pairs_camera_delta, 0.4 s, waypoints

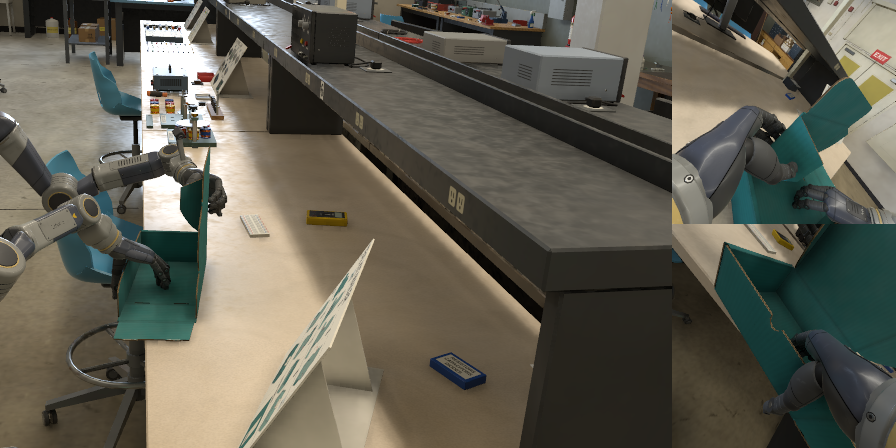R -443 142 1705, 0 93 37, 82 -21 53, 89, tips 15 -5 124, 21 98 125, 4 100 124, -12 99 122, -28 98 106. L -323 -57 1819, -5 56 -83, -100 -7 1, 39, tips 13 -18 124, 21 -72 125, 4 -72 125, -13 -71 122, -28 -89 109. Base. Camera 1623, 7 -94 -33

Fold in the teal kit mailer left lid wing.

R: position x=-6 y=+23 z=+2 rotation rx=-3.0 ry=-1.4 rz=+4.9 grip=-15 thumb thumb_x=+0 thumb_y=+0 thumb_z=-1 index index_x=+0 index_y=-1 index_z=+0 middle middle_x=+0 middle_y=-20 middle_z=+4 ring ring_x=+0 ring_y=+0 ring_z=+0 little little_x=+0 little_y=+1 little_z=-1 | L: position x=+7 y=+4 z=-8 rotation rx=+0.5 ry=-3.3 rz=-1.1 grip=-10 thumb thumb_x=+3 thumb_y=-9 thumb_z=-1 index index_x=+0 index_y=+4 index_z=-1 middle middle_x=+0 middle_y=+2 middle_z=+0 ring ring_x=+0 ring_y=+3 ring_z=+0 little little_x=+0 little_y=-1 little_z=+0 | base forward=+0 left=+0 turn_left=+0.0
